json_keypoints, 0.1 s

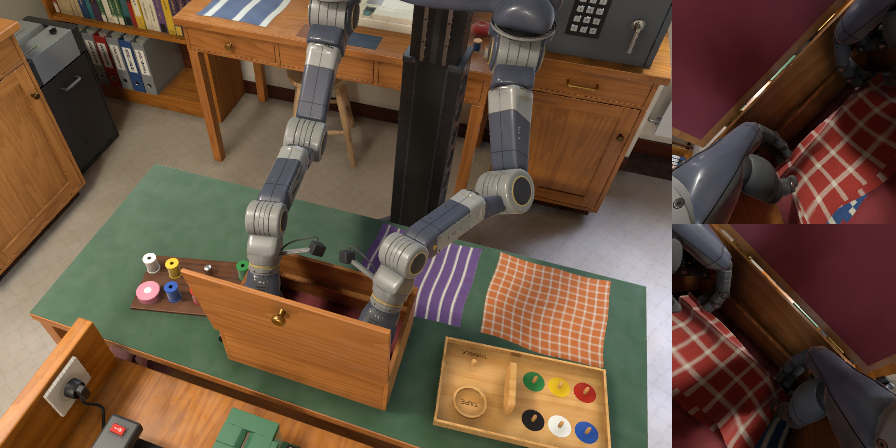R 711 -72 54, 0 0 -100, 96 27 0, 24, tips 15 27 125, 24 67 125, 6 66 125, -10 40 66, -21 39 59. L 695 119 52, 0 0 -100, -99 13 0, 24, tips 15 -27 125, 24 -66 125, 7 -66 125, -10 -41 66, -21 -39 60. Base. Camera 1195 304 1040, -60 -28 -75, -41 91 -2
{"right": {"points": [710.3, -72.2, 173.9, 689.3, -77.9, 53.8, 731.9, -66.1, 54.0], "thumb": [14.8, 27.1, 124.7], "index": [24.0, 66.6, 125.5], "middle": [6.4, 66.1, 125.4], "ring": [-10.0, 40.0, 65.8], "little": [-21.4, 38.7, 59.1]}, "left": {"points": [695.0, 119.4, 172.5, 673.4, 121.8, 52.4, 717.0, 116.3, 52.5], "thumb": [15.1, -27.2, 124.6], "index": [23.6, -66.1, 125.2], "middle": [6.7, -66.2, 125.3], "ring": [-10.2, -40.6, 65.8], "little": [-21.1, -39.2, 59.7]}, "base": [0.0, 0.0, 0.000]}

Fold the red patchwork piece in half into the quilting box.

{"right": {"points": [709.5, -72.3, 179.9, 688.3, -78.1, 59.9, 731.2, -66.2, 60.0], "thumb": [14.8, 27.2, 124.7], "index": [23.8, 65.9, 126.3], "middle": [6.1, 67.2, 125.0], "ring": [-10.0, 40.0, 65.9], "little": [-21.1, 38.7, 59.2]}, "left": {"points": [695.1, 118.9, 177.5, 673.4, 121.3, 57.5, 717.1, 115.8, 57.6], "thumb": [14.9, -27.2, 123.9], "index": [23.3, -66.4, 125.9], "middle": [7.0, -66.9, 125.4], "little": [-21.6, -39.3, 59.3]}}
